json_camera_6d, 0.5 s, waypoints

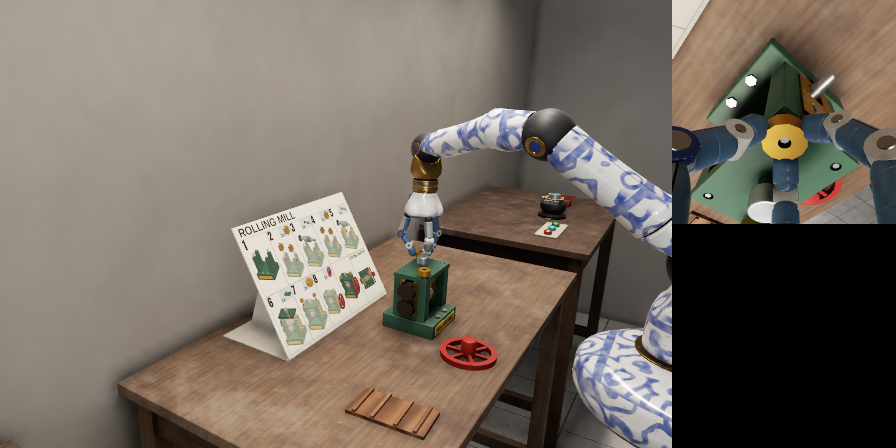R 209 68 1332, -2 97 23, 93 10 -35, 23, tips 0 -20 146, 17 11 146, -15 10 146. Base. Camera 1402, 1 -96 -28
{"arm": {"position": [0.209, 0.068, 1.332], "rotation": [0.365, -0.205, 0.908, 0.931, 0.097, -0.353], "gripper": 0.023, "thumb": [0.000, -0.020, 0.146], "index": [0.017, 0.011, 0.146], "middle": [-0.015, 0.010, 0.146]}, "base": [0.000, 0.000, 0.000]}

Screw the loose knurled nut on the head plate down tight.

{"arm": {"position": [0.210, 0.060, 1.330], "rotation": [0.111, -0.222, 0.969, 0.994, 0.044, -0.104], "gripper": 0.028, "thumb": [0.000, -0.022, 0.146], "index": [0.019, 0.012, 0.146], "middle": [-0.017, 0.011, 0.146]}, "base": [0.000, 0.000, 0.000]}
